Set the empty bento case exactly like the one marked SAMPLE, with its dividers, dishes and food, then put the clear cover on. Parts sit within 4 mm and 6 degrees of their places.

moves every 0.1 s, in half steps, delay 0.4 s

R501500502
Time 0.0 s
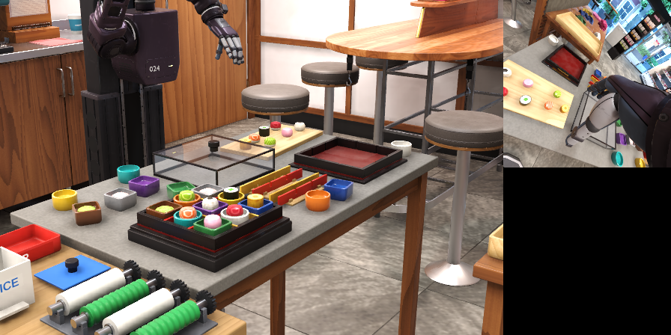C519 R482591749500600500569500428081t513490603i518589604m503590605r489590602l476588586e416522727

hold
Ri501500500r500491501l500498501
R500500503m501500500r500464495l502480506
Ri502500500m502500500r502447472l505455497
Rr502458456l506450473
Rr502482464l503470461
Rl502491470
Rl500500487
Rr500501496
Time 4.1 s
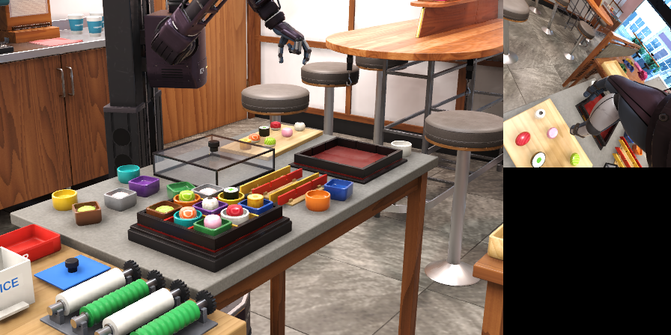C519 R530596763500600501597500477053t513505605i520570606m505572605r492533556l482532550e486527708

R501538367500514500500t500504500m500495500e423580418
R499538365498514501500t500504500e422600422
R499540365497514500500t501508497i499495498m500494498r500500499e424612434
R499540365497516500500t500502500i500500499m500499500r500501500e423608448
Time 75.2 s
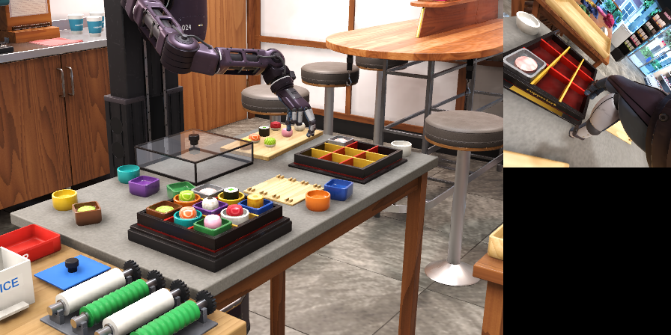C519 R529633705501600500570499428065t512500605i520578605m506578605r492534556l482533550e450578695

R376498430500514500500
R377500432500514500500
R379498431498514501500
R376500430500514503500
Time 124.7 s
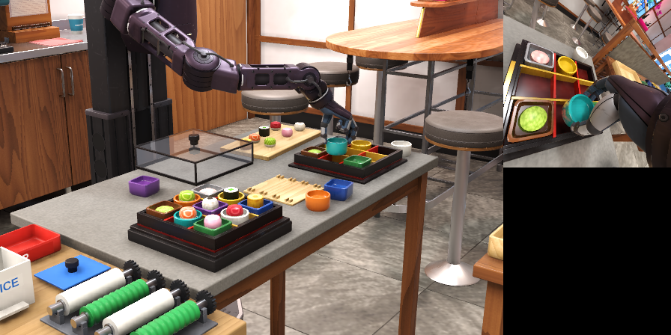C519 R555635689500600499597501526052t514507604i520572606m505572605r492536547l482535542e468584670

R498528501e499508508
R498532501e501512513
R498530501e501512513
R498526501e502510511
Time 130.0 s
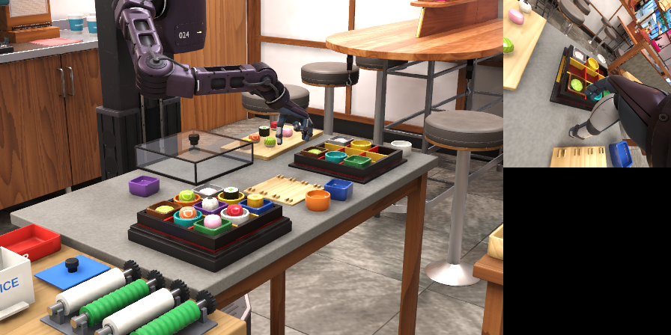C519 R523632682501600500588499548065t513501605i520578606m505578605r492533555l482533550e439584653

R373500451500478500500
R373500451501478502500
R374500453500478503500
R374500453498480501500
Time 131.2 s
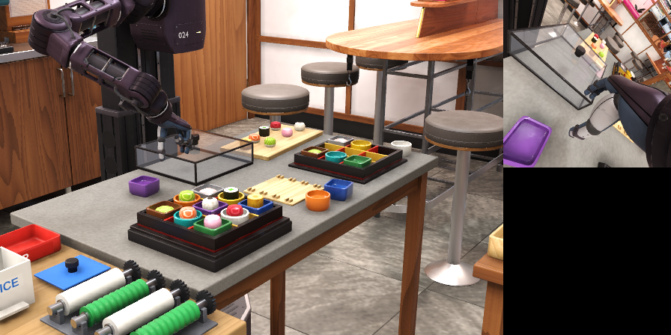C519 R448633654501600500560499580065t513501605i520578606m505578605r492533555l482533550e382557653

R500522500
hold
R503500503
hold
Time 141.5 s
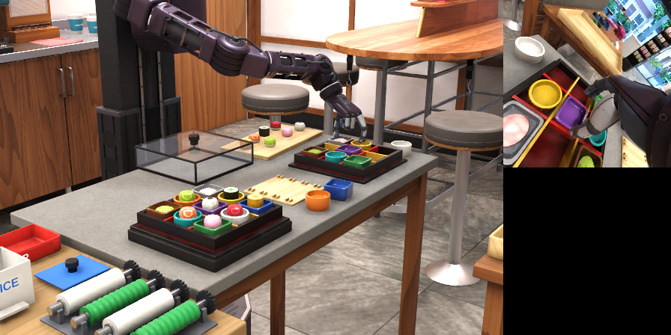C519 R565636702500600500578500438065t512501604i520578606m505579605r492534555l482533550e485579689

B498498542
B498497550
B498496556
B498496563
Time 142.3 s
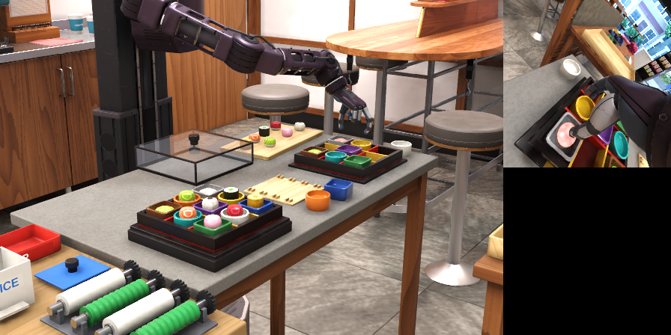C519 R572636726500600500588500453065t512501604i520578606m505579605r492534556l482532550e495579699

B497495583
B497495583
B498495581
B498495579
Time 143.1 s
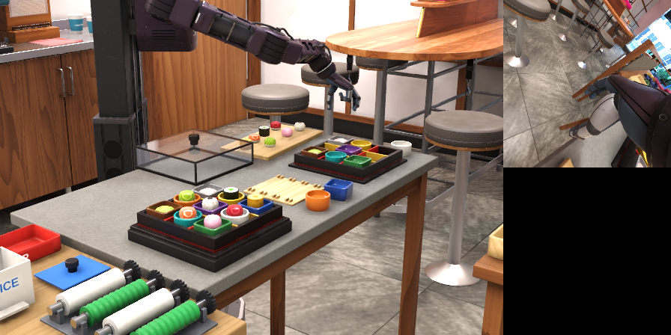C519 R569636789500600500600500497065t512501604i520578606m505579605r492534556l482532550e513579731

B498497555
B498497546
B499497537
B499498530
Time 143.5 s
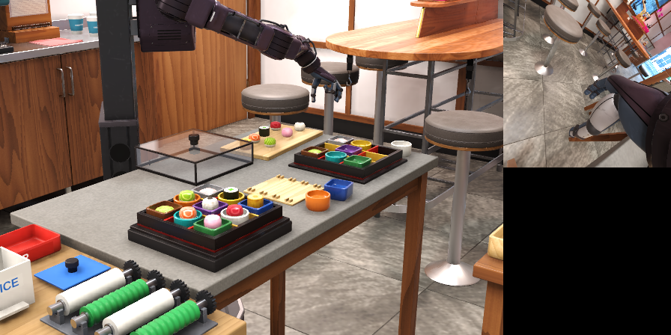C519 R558636817500600500598500519065t512501604i520578606m505579605r492534556l482532550e515579748

B499499520
B500500510
hold
hold
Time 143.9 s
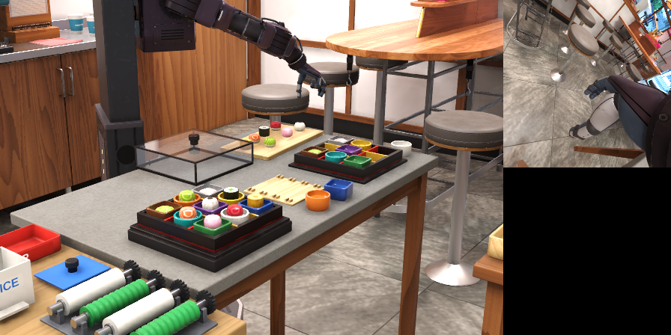C519 R548636834500600500595500533065t512501604i520578606m505579605r492534556l482532550e515579760

hold
hold
R497498497
R498492486500502500500
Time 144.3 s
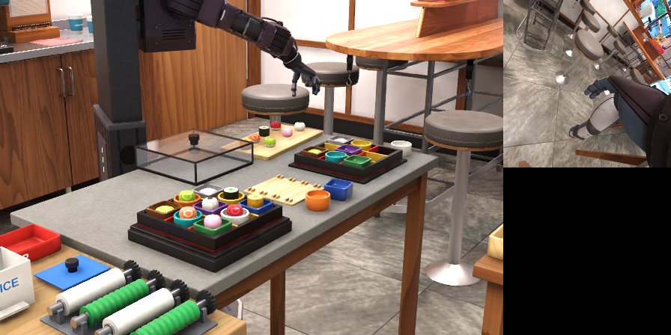C519 R544636838500600500593500536065t512501604i520578606m505579605r492534556l482532550e515579763

R500488466500504500500
R502488429500508500500
R503492397500514500500e552488407
R505496371500516500500e561460394
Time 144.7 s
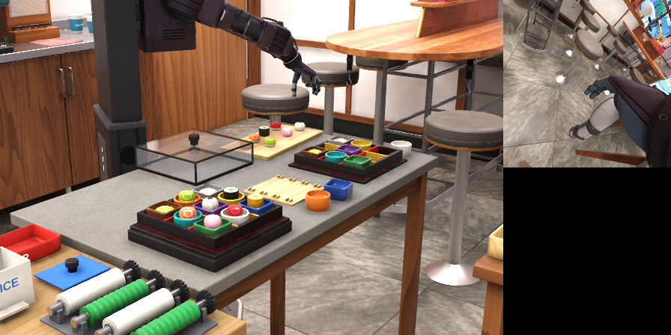C519 R544636838500600500593500536065t512501604i520578606m505579605r492534556l482532550e515579763

R504498361500518500500e560434395
R503500354498518501500e549434394
R503500351498520501500e532452387
R505500353498520501500e515474381
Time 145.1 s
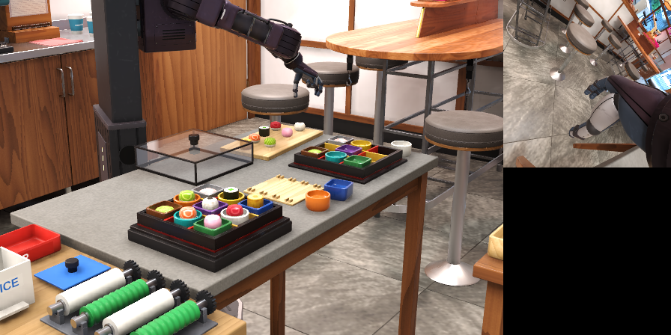C519 R545634823501600500595499530065t512501604i520578606m505579605r492534556l482532550e522579751

R504498356498518501500e502486377
R505500353498518501500e490488373
R503500354498518501500e480484374
R503500357498518501500e470482377
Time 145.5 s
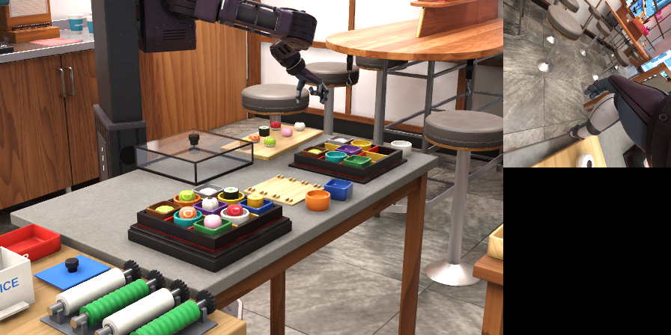C519 R547634795501600501598499518065t512501604i520578606m505579605r492534556l482532550e531568729

R503498357498520501500e460480378
R503500354498520501500e450478382
R503500357500518500500e440474385
R504498359499518498500
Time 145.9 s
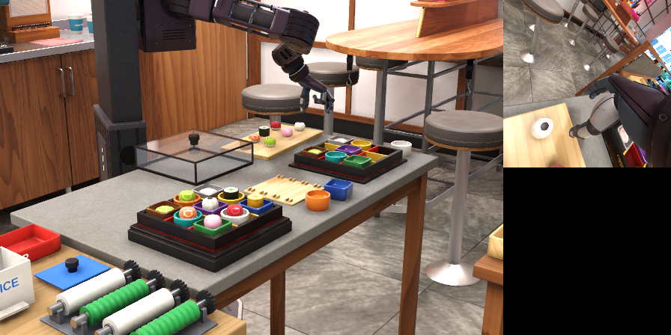C519 R548634766500600501600500506065t512501604i520578606m505579605r492534556l482532550e530565704

R504498356499518498500
R504500359498518501500
R506500357498518501500
R506498357500520500500
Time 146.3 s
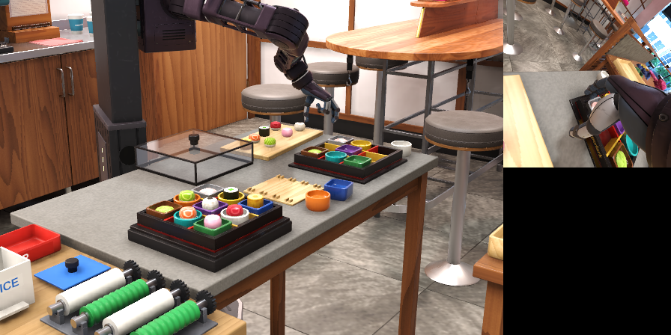C519 R549634737500600501600500493065t512501604i520578606m505579605r492534556l482532550e521560681

R504498356499518498500
R504500359499518498500
R504500356500518500500
R507498356500520500500
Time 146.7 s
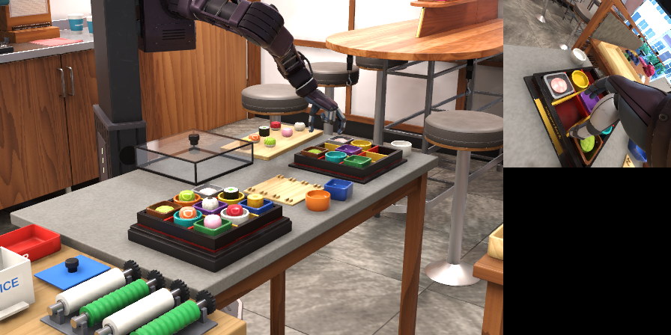C519 R550634709500600500598500481065t512501604i520578606m505579605r492534556l482532550e505556662

R506498357500518500500e448486479
R506500357499518498500e458490486
R506504360499518498500e474494491
R506512378499516498500e493502501
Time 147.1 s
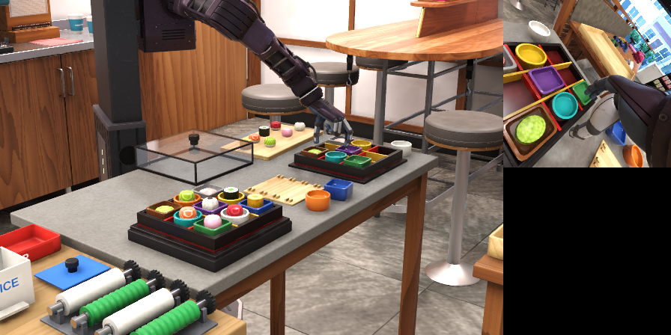C519 R551634680500600501595500469065t512501604i520578606m505579605r492534556l482532550e489551652

R504524404498514501500
R504532444
R500534476
R500520497
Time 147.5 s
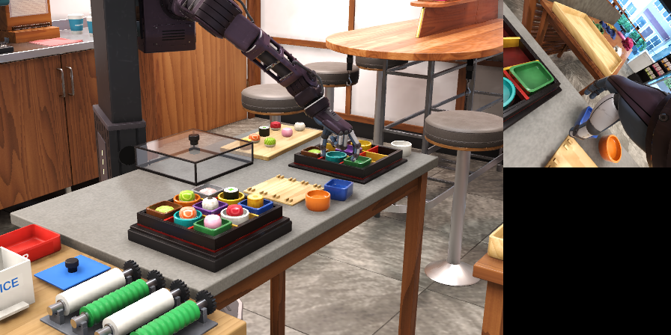C519 R553635652500600501590500457065t512501604i520578606m505579605r492534556l482532550e481548649

R498508501
hold
hold
hold
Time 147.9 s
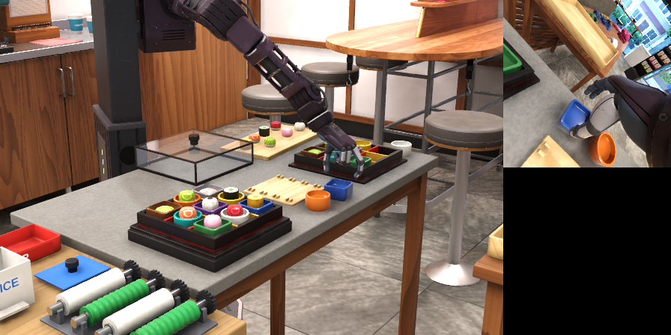C519 R553641641500600500588500453065t512501604i520578606m505579605r492534556l482532550e483550650

hold
hold
R502498506
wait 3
R492510497500502500500
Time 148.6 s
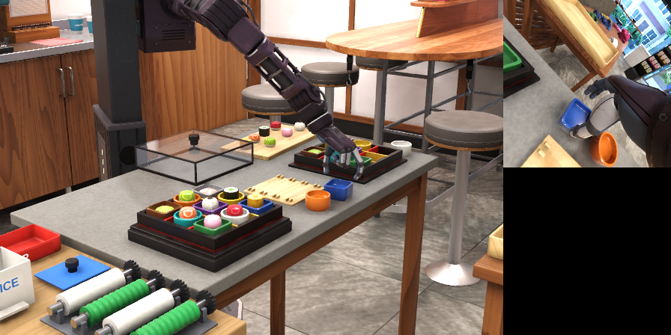C519 R553641641500600500588500453065t512501604i520578606m505579605r492534556l482532550e484550650

R486522491499504498500
R488528489
R493528495
R497518500
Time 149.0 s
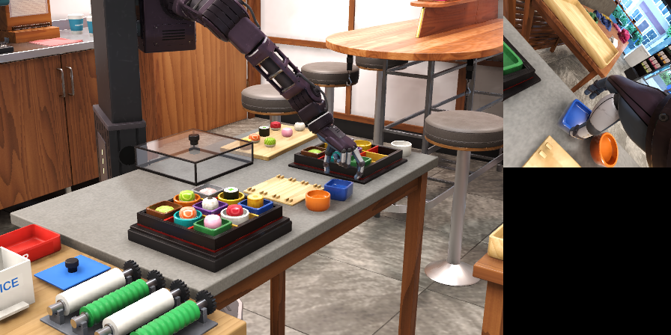C519 R553641642500600500588500453065t512501604i520578606m505579605r492534556l482532550e484550650

hold
hold
hold
Rt500505500i500496500m500495500
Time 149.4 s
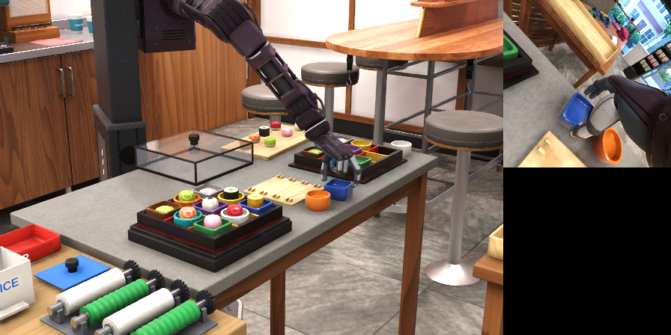C519 R552646640501600500587499451065t512501604i520578606m505579605r492534556l482532550e487551651

hold
Rt500505500i500496500m500495500
Rt500505500i500496500m500495500
Rt500501500i500496500m500498500
Ri500501500
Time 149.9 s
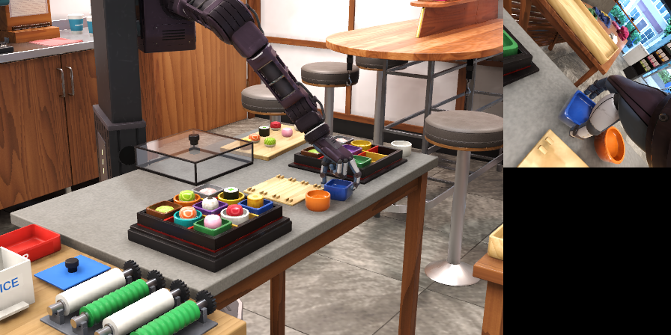C519 R551647640500600500587499451063t513502604i520577606m505577605r492534556l482532550e487552651

Rt500506500i500499500m500498500r500500499l500500499
Rt500512500i499497500m500496499r500500497l500500498
Rt501514499i499494500m500494499
Rr500500497l501500498
R500490503i500493500m500492499l501500498
R500474503r500500498
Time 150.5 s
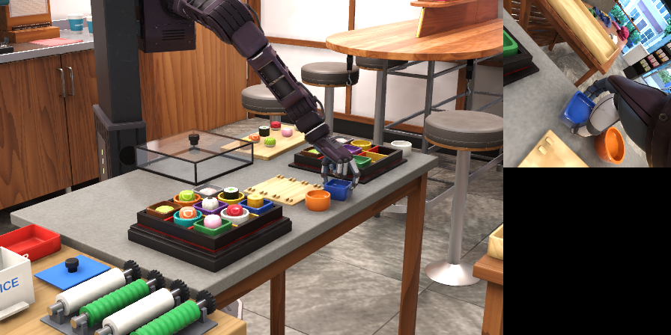C519 R551647640500600500587499451055t513506604i520573605m505573605r492534555l482533550e487552651

R504448510500496500500r500500498l500500498
R513424524500486500500
R530424556500466500500t500513499m500493499r500500498l500500498
R550448591500444500500
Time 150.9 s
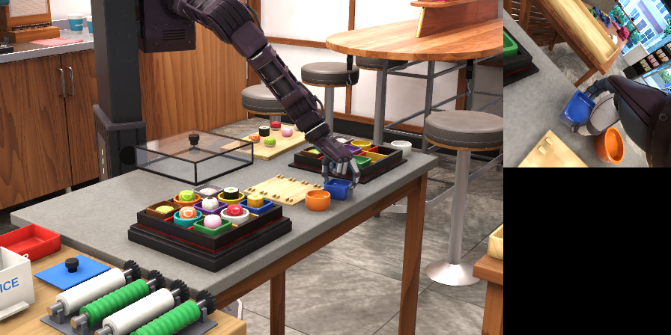C519 R551646640500600500587500451054t513507604i520573605m505573605r492534552l483533547e487552651

R568476618500428500500
R576494630500420500500r500501498l500501499
R575498629500422500500
R572498626500422500500
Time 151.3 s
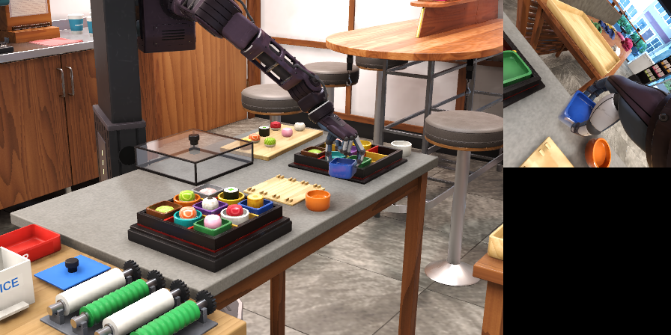C519 R555633646500600500594500465054t513507604i520573605m505573605r492533550l482533545e481548649

R569498623499424498500
R571498624499422498500
R567498622502424499500
R558500609502434499500r499501499l500501499e578540575
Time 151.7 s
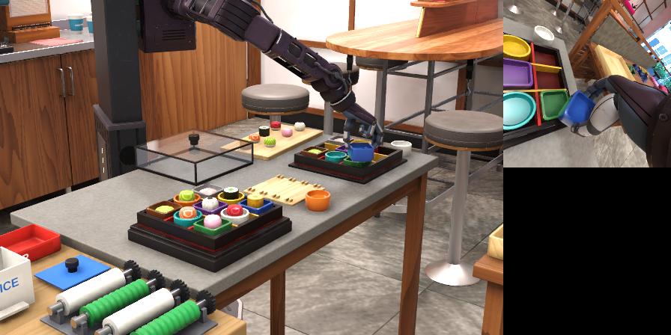C519 R570632671500600500599500516054t513507604i520573606m506573605r492534548l482534544e491551653

R544504584502448499500e562534571
R529506554500466497500e542526554
R513508531500480497500
R503504513
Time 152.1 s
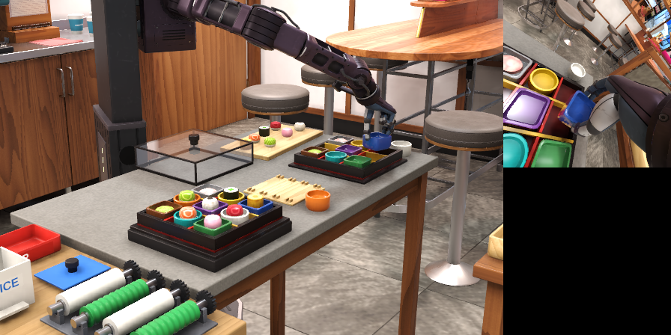C519 R584632694500600500578500562054t513507604i520573606m506573605r492534548l482534544e507558664

hold
hold
hold
hold
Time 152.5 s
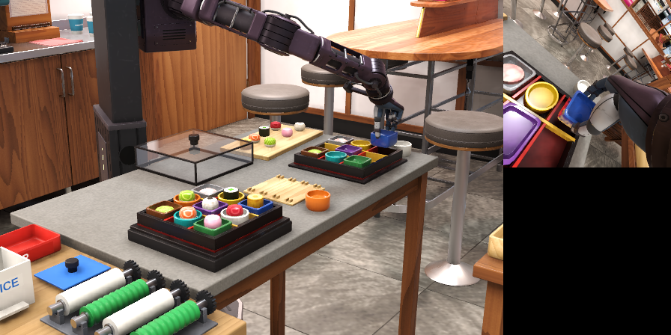C519 R590634704501600501563499578054t513507604i520573605m506573605r491535547l482535543e516564675

hold
R494496500
hold
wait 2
R498508501
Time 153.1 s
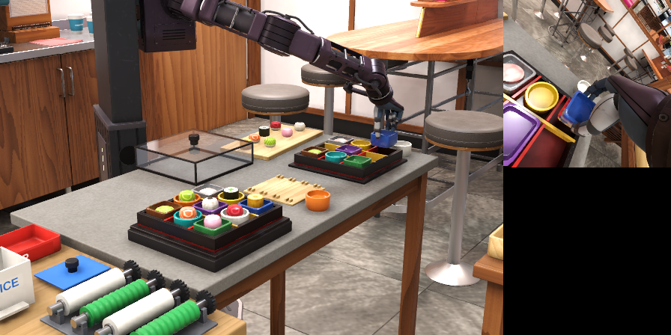C519 R589634704501600501563499578054t513507604i520573606m506573605r491535547l482535543e516564676

R498518501
R496528501
R496532501
R497532503
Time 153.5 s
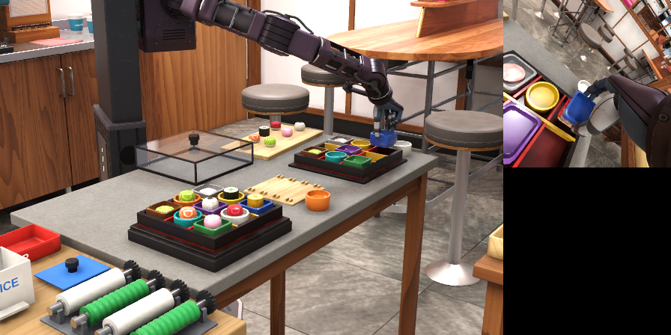C519 R589634704501600501563499578054t513507604i520573606m506573605r491535547l482535543e516564675

R498528501
R498518501
R497510503
hold
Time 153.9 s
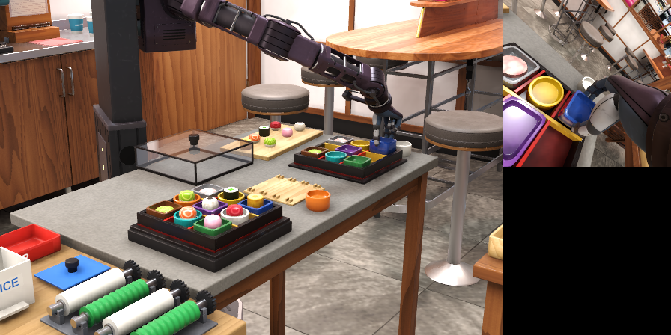C519 R589640704501600501563499578054t513507604i520573605m506573605r491535547l482535543e516567677

R497500500
hold
hold
hold
